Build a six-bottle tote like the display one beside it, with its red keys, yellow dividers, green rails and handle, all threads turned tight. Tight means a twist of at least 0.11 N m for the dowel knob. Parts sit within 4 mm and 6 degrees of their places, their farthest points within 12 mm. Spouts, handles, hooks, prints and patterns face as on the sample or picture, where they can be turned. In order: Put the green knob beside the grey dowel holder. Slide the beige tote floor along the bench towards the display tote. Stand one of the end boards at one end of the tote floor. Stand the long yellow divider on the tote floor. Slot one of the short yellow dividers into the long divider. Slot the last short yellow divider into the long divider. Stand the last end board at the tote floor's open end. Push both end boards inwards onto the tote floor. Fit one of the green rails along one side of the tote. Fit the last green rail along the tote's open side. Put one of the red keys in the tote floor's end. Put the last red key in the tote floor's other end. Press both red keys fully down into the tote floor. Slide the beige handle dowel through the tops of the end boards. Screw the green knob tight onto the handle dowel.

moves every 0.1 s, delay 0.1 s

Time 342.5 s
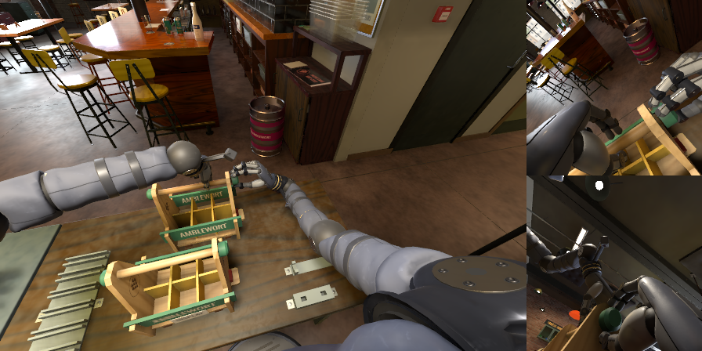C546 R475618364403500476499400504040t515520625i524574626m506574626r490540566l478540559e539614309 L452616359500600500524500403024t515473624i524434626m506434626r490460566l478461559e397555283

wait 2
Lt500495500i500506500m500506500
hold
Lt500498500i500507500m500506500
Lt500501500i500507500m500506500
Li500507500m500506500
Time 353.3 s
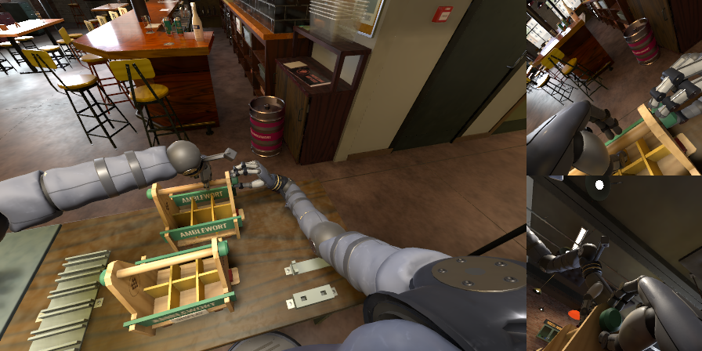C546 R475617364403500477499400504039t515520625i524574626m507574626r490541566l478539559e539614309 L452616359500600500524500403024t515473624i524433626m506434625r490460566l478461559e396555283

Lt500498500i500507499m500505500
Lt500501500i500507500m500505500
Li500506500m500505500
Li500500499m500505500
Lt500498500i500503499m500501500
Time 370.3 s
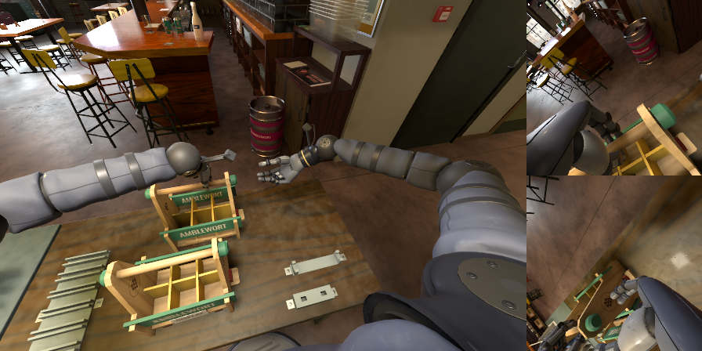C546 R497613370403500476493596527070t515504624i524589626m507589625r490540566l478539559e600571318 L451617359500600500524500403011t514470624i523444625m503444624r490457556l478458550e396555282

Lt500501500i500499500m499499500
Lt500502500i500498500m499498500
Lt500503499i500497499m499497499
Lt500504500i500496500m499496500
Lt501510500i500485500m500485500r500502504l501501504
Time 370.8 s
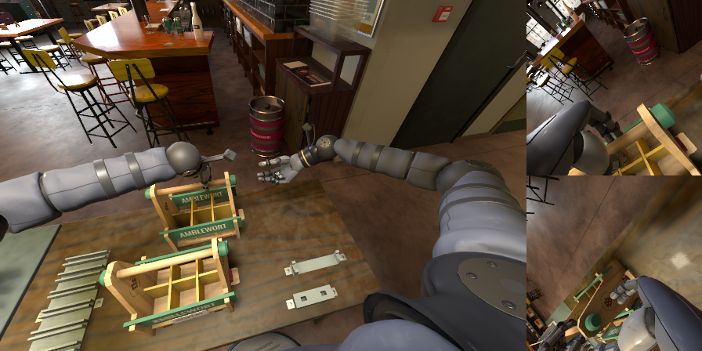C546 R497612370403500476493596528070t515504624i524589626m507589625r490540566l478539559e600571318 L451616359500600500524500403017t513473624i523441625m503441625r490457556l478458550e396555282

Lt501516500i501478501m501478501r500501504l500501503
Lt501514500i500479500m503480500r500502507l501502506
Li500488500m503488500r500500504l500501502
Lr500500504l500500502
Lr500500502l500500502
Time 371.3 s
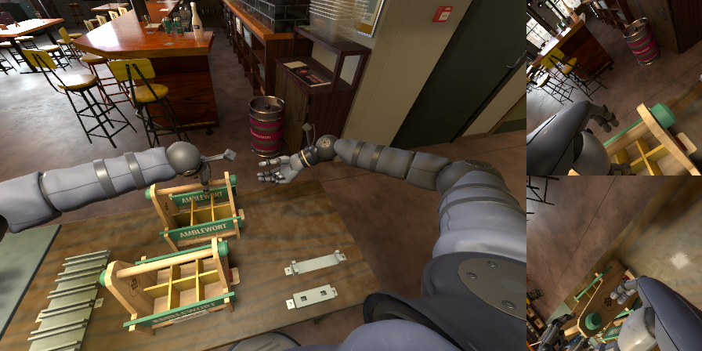C546 R497613370403500476493596528070t515504624i524589626m507589625r490540566l478539559e600571318 L451616359500600500524500403057t514490624i523417625m505417625r490459562l478460556e396555282

Lr500500502
hold
Lr500500501l501500502
Lr500501501
L500498500
L500489500r500501501
L499478499e497485499
Re500497501 L496470498l500501500
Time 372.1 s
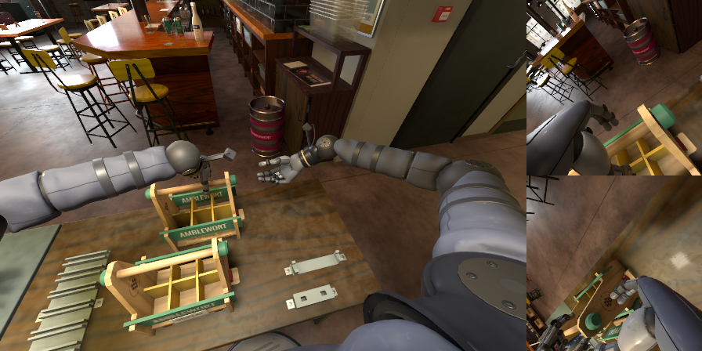C546 R497613370403500476493596528070t515504624i524589626m507589625r490540566l478539559e600571318 L452615359500600500524500403060t514491624i523416625m506416625r490460566l479460559e396554282

L491469495
L482472490
R499501499 L473477485
L467479483
L466480482
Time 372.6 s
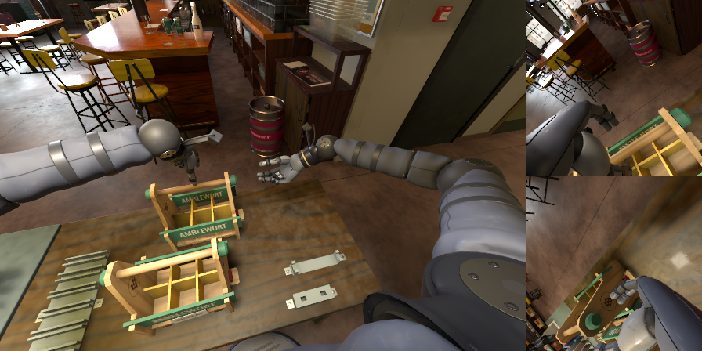C546 R497613370403500476493596528070t515504624i524589626m507589625r490540566l478539559e600570318 L444600355500600500524500403060t514491624i523416625m506416625r490460566l478461559e389546277

L467481482
L470482483e479491474
L475486486e484491478
L481489490
L490495495
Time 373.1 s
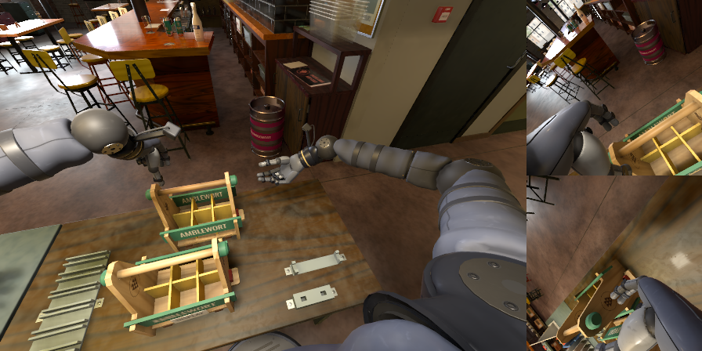C546 R497613370403500476493596528070t515504624i524589626m507589625r490540566l478539559e600570318 L428590346500600500524500403060t514491624i523416625m506416625r490460566l478461559e377542263

L497498499
hold
hold
hold
hold
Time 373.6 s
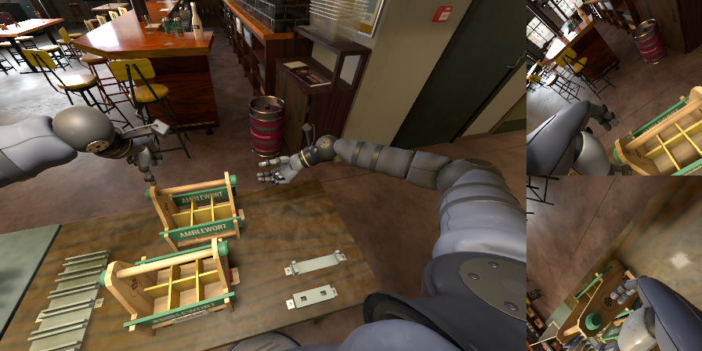C546 R497613370403500476493596528070t515504624i524589626m507589625r490540566l478539559e600570318 L425589345500600500524500403060t514491624i523416625m506416625r490460566l478461559e376541260

hold
L500501500
hold
hold
hold
hold
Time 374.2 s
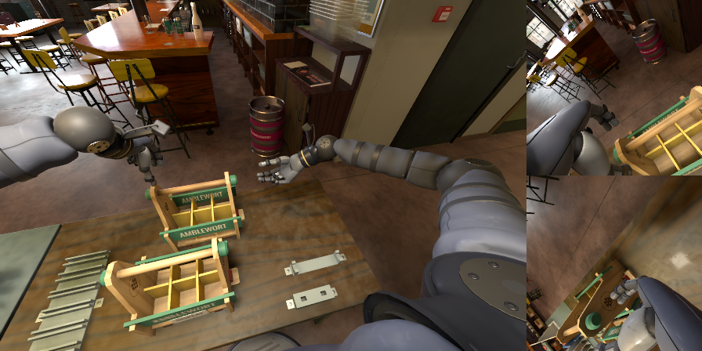C546 R497613370403500476493596528070t515504624i524589626m507589625r490540566l478539559e600570318 L425589345500600500524500403060t514491624i523416625m506416625r490460566l478461559e376541261

hold
hold
hold
hold
hold
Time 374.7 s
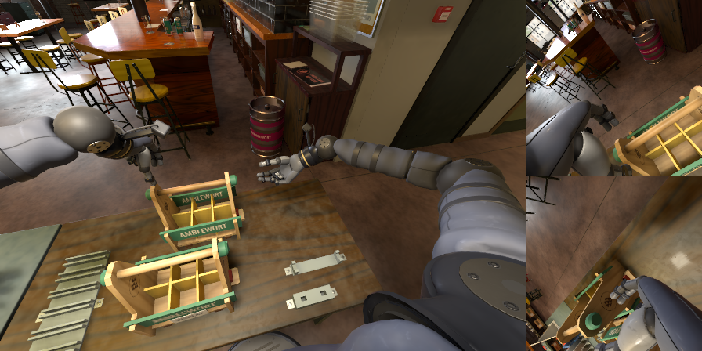C546 R497613370403500476493596528070t515504624i524589626m507589625r490540566l478539559e600570318 L425589345500600500524500403060t514491624i523416625m506416625r490460566l478461559e376541261

done
